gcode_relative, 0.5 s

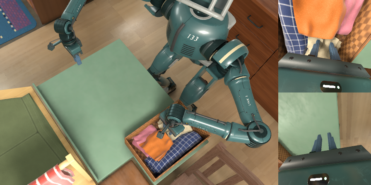R 518 -261 81, 0 26 -97, -1 -97 -26, 20. L 372 261 42, -1 -1 -100, 0 -100 1, 32. Base. Camera 734 437 1212, -28 -31 -91, -79 61 4

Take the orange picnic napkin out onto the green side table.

T2 G91 G1 X-1.0 Y1.0 Z-11.7
